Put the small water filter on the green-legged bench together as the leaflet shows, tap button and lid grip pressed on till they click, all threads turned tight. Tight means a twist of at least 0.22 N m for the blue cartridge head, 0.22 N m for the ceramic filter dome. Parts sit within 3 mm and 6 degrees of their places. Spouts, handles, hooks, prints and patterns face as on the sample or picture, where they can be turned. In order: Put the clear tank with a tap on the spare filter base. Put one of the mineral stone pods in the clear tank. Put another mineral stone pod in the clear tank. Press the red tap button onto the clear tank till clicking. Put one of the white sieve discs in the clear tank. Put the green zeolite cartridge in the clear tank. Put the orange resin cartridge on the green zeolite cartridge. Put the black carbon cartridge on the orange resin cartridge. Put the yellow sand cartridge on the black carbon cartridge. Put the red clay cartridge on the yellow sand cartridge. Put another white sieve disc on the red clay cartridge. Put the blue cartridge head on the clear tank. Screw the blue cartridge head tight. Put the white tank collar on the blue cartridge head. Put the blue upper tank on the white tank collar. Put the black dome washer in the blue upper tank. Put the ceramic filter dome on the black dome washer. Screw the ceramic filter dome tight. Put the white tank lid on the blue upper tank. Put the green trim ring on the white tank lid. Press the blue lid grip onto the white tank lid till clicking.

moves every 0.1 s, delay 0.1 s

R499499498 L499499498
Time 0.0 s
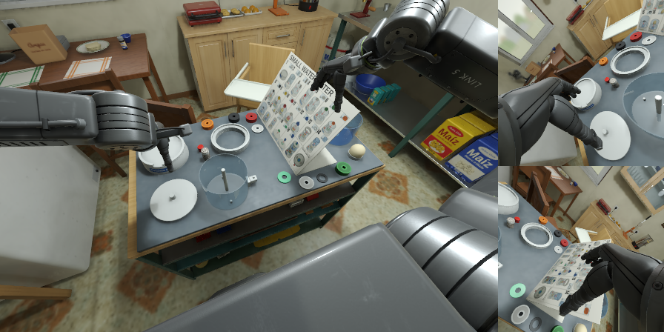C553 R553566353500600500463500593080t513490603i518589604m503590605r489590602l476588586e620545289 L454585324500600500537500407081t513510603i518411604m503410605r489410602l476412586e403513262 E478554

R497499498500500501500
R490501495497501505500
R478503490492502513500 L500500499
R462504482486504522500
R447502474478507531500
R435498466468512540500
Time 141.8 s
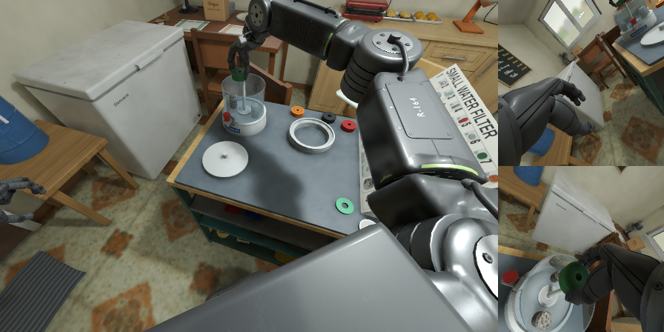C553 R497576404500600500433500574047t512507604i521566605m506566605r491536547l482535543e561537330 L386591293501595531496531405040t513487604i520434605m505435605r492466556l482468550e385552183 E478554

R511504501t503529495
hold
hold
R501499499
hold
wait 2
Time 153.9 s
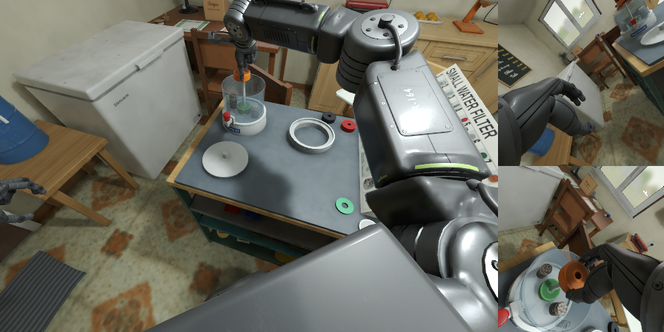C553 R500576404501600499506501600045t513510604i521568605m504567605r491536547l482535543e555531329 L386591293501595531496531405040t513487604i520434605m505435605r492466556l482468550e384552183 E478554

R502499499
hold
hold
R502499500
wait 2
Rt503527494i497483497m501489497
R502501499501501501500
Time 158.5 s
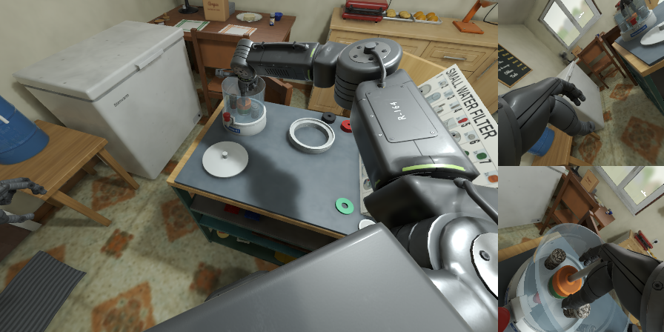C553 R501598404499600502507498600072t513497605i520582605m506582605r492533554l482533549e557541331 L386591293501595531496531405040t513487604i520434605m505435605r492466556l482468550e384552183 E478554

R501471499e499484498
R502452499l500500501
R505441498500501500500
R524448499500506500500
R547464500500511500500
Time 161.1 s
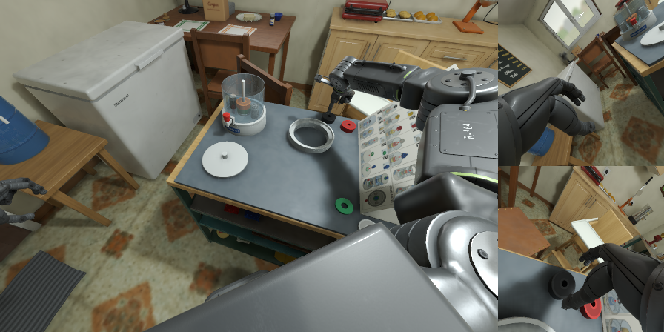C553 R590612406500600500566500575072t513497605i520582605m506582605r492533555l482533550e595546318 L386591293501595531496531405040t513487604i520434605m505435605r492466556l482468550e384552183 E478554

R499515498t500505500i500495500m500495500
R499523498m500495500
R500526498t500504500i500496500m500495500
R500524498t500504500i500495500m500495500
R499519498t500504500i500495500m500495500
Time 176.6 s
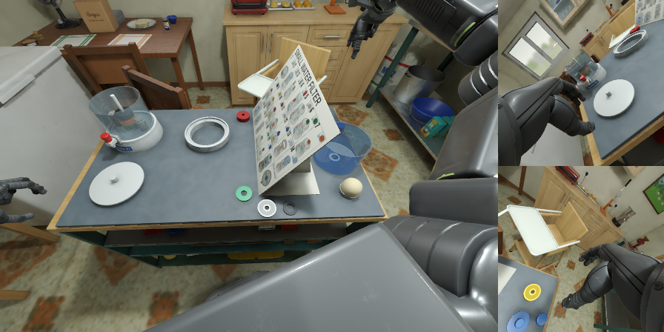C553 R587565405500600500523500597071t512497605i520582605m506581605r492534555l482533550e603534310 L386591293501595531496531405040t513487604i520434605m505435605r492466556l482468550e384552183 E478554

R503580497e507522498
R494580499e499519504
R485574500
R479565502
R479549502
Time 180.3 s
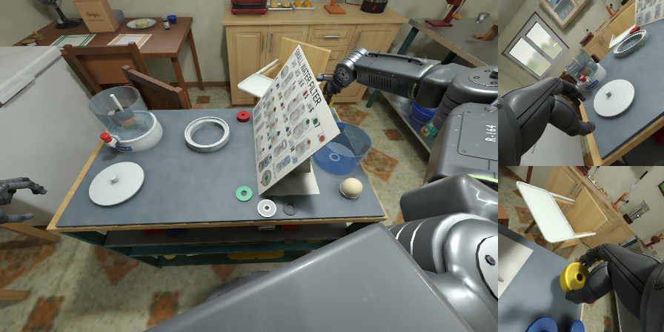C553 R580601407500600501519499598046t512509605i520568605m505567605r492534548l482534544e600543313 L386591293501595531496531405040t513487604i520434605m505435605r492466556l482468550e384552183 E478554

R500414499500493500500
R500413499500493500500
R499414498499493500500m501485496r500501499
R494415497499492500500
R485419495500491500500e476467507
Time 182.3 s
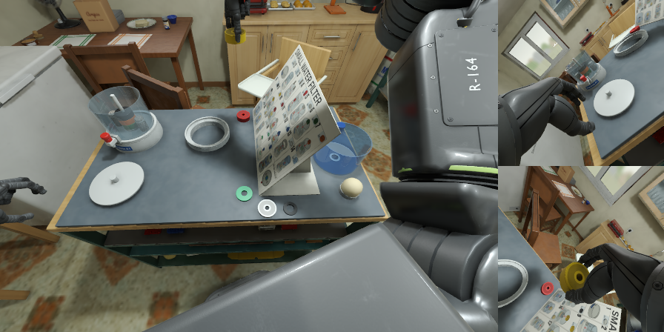C553 R492546392500600500472500596046t513508604i521568605m506567605r491536547l482535543e557512322 L386591293501595531496531405040t513487604i520434605m505435605r492466556l482468550e384552183 E478554

R432545488501492501500
R438542489500493501500
R447537490500494501500
R461528492500496500500
R474518495501497500500
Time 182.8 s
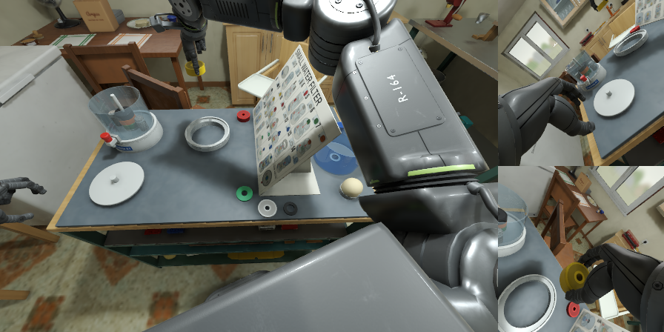C553 R463564387500600500462500592046t513508604i521568605m506567605r491536547l482535543e537522325 L386591293501595531496531405040t513487604i520434605m505435605r492466556l482468550e385552183 E478554

R487509497
R495504498
hold
R501499499500500501500
hold
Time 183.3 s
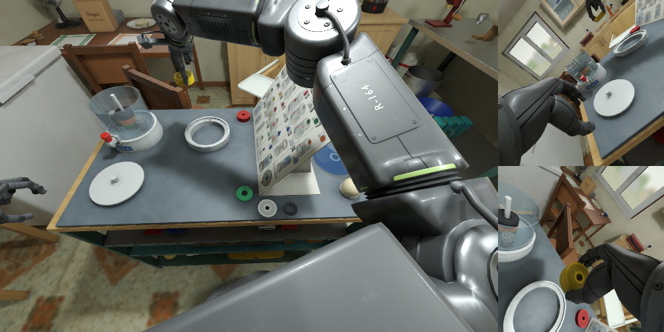C553 R456570386500600500459500591046t513508604i521568605m506567605r491536547l482535543e530525325 L386591293501595531496531405040t513487604i520434605m505435605r492466556l482468550e385552183 E478554

hold
B502506500
B505517500
Rt504528494i497485497 B509529499
B512539499
B515547500
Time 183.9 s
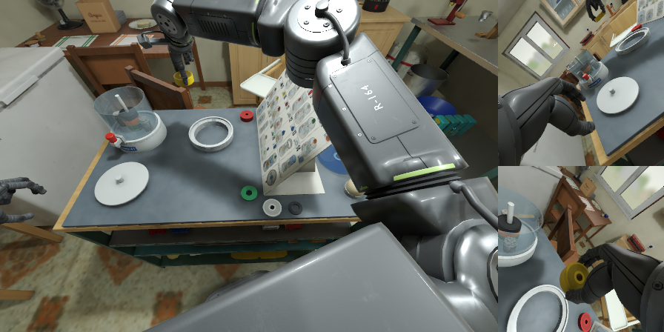C553 R455569386499600500459500591046t513508604i520568605m506567605r491536547l482535543e528526324 L385590293500595531496531405040t513487604i520434605m505435605r492466556l482468550e383552183 E478554

B517552500
Rt500529494m499487497 B518555499
B518556499
R503499499 B517554499
B516550499
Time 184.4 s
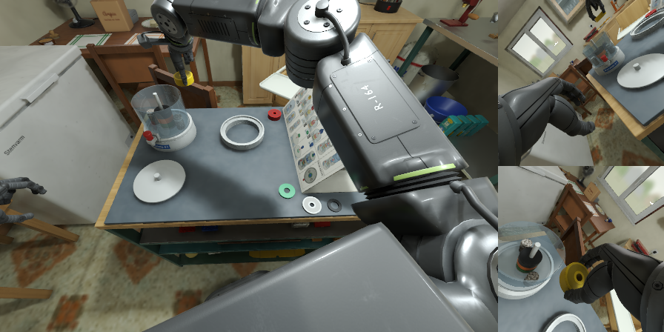C553 R455570386500600500459500591046t514508605i519567605m505567605r491536547l482535543e530525324 L386591293501595531496531405040t513487604i520434605m505435605r492466556l482468550e385552183 E478554

B514543500
B511534500
B507523500
Rt500529494 B504512500
hold
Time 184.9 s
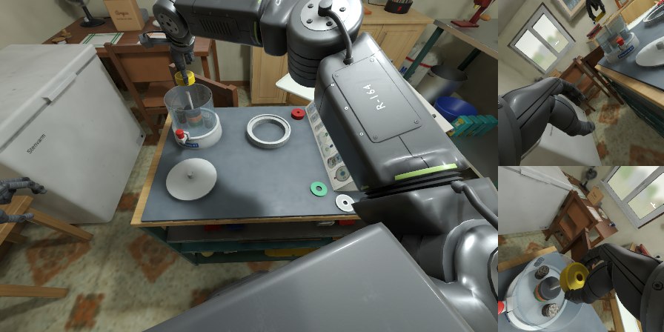C553 R457570386500600500459500591046t514508604i519567605m504567605r491536547l482535543e533525325 L387591293501595531496531405040t513487604i520434605m505435605r492466556l482468550e386552183 E478554

hold
hold
hold
hold
hold
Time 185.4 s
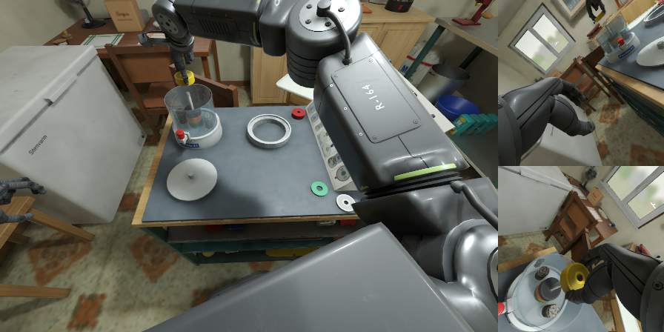C553 R456569386500600500459500591046t513508604i519567605m504567605r491536547l482535543e530525325 L386591293501595531496531405040t513487604i520434605m505435605r492466556l482468550e384552183 E478554

hold
Rt500528494m501486496
hold
hold
R501500499
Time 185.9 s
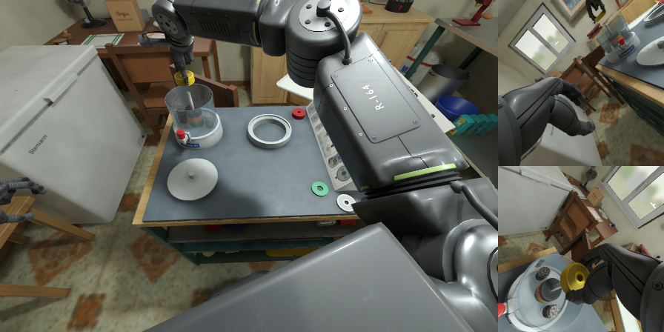C553 R456569386500600500459500591046t511508604i519567605m505567605r491536547l482535543e530525325 L386591293501595531496531405040t513487604i520434605m505435605r492466556l482468550e384552183 E478554

R502506499
R502513499
R502516499
R502515499t503529494i499486498
R501510499
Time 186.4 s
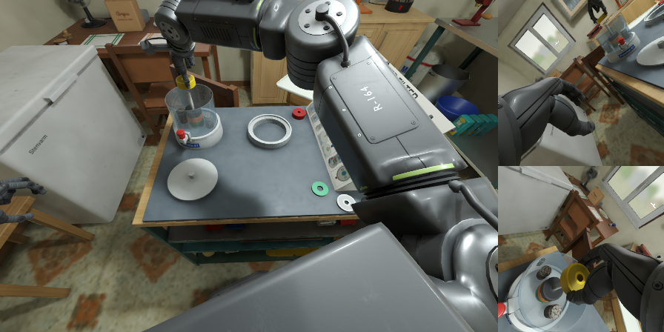C553 R456573386500600500459500591046t511508604i519567605m505567605r491536547l482535543e531527325 L386591293501595531496531405040t513487604i520434605m505435605r492466556l482468550e385552183 E478554

hold
hold
R502499499
hold
hold
Rt504529494
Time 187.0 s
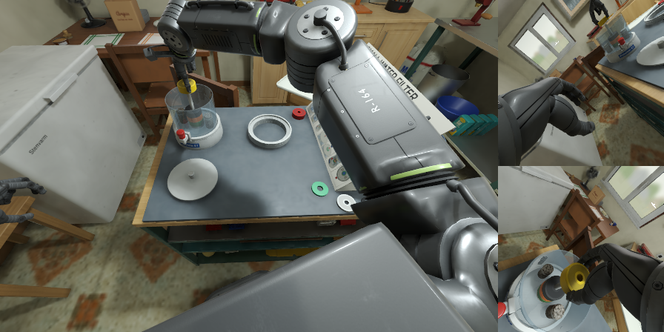C553 R456576386500600500459500591046t511508604i520567605m506567605r491536547l482535543e531528326 L386591293501595531496531405040t513487604i520434605m505435605r492466556l482468550e385552183 E478554

R502499500
R503499500
hold
hold
hold
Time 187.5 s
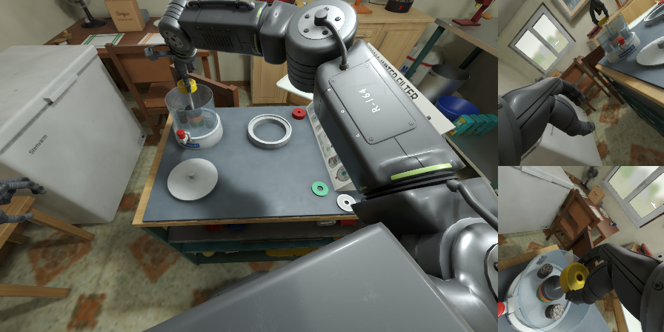C553 R456576386500600500459500591046t513508604i520567605m506567605r491536547l482535543e531528326 L386591293501595531496531405040t513487604i520434605m505435605r492466556l482468550e385552183 E478554

hold
R501500499
R501503498
R500505498
R500506498
R500506498
R500506498
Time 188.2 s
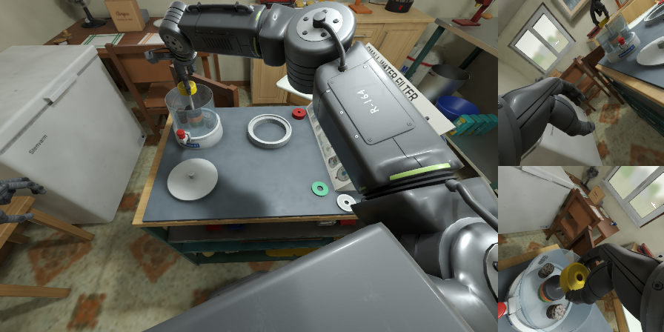C553 R456578386500600500459500591046t513508604i520567605m506567605r491536547l482535543e531529326 L386591293501595531496531405040t513487604i520434605m505435605r492466556l482468550e385552183 E478554

R501506499
R501506499
R502504499
hold
hold
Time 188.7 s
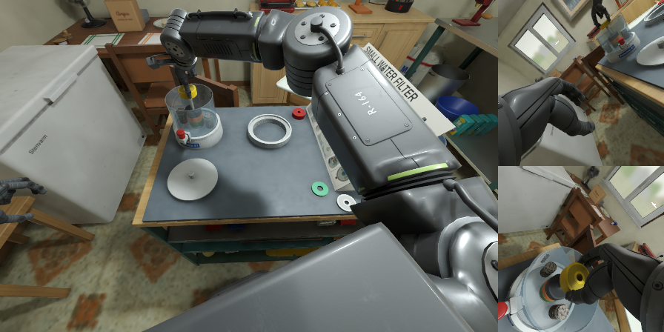C553 R455580386500600500459500591046t513508604i520567605m506567605r491536547l482535543e531530326 L386591293501595531496531405040t513487604i520434605m505435605r492466556l482468550e385552183 E478554

hold
R501508500
R501517500
R502524499
R502527499e497510501
R502525499
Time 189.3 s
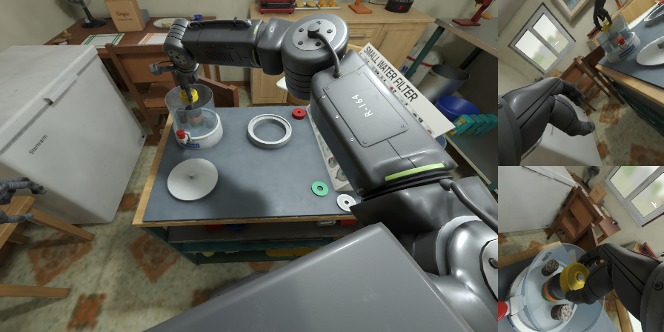C553 R455587386500600500459500591046t513508604i520567605m506567605r491536547l482535543e531534327 L386591293501595531496531405040t513487604i520434605m505435605r492466556l482468550e385552183 E478554

R501522498
R501514499
hold
R502501499
hold
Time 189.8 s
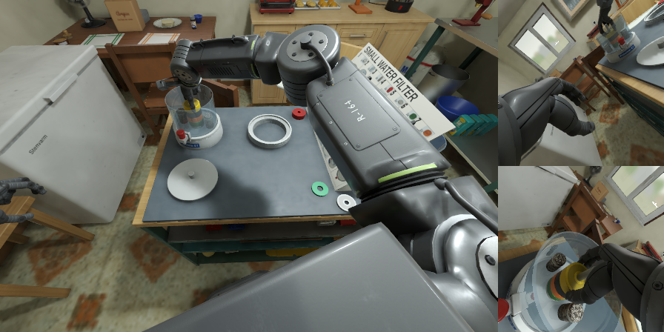C553 R455594386500600500459500591046t513508604i520567605m506567605r491536547l482535543e530536327 L386591293501595531496531405040t513487604i520434605m505435605r492466556l482468550e385552183 E478554

hold
Rt502522497i498489499m500489498
Rt501508500i499496500m500496500
R501500499t500499500i500501500m500501500
Rt500499500i500501500m500501500
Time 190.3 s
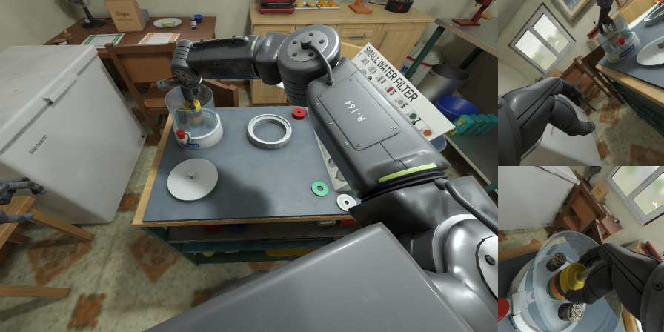C553 R455594386500600500459500591047t513508604i520568605m506567606r491536547l482535543e530536327 L386591293501595531496531405040t513487604i520434605m505435605r492466556l482468550e385552183 E478554

Rt500499500i500502500m500502500
Rt500498500i500502500m500502500
Rt500495500i500505500m500506500r500499501l500500501
Rt500492500i500510500m500510500r500500503l501498502
Rt500490500i500512500m500513500r500499504l500498504
Rt500493500l500499503
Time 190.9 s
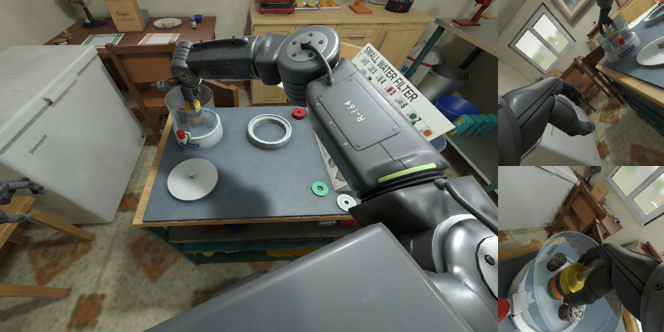C553 R455594386500600500459500591061t513501605i520575606m506574606r492536548l482534544e530536327 L386591293501595531496531405040t513487604i520434605m505435605r492466556l482468550e385552183 E478554

Rt500497500r500498504l500500502
Rm500501499r500499504l500500501
Rt500501500r500499503l500500501
R502499500l500500501
R502496500r500500501l500500501
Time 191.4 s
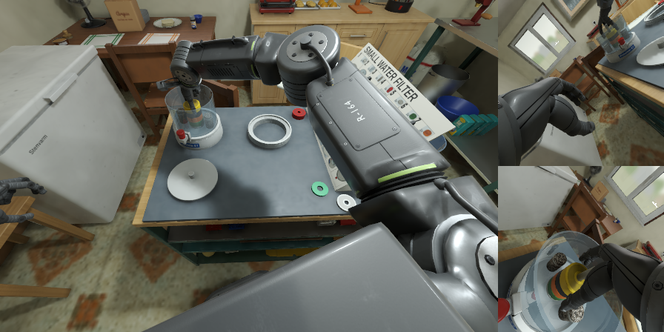C553 R455594386500600500459500591076t513495605i520583606m506583605r492534554l482533547e530536327 L386591293501595531496531405040t513487604i520434605m505435605r492466556l482468550e385552183 E478554

R502485499l501500501
R502471499l501500501
R503454499500501500500l500500501
R509444501500504500500l500500502
R532456507500509500500e518474499
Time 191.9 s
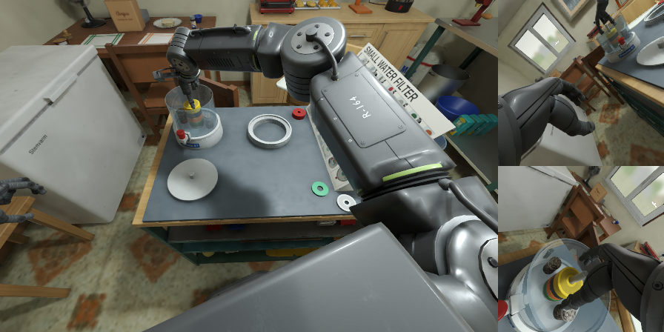C553 R456586386500600500459500591075t513495605i520583606m506583605r492534555l482533549e531532327 L386591293501595531496531405040t513487604i520434605m505435605r492466556l482468550e385552183 E478554

R556476514500515500500
R573493518500518500500
R579502520499518500500
R580508520499517500500e549498502
R579513520500516499500e547501500
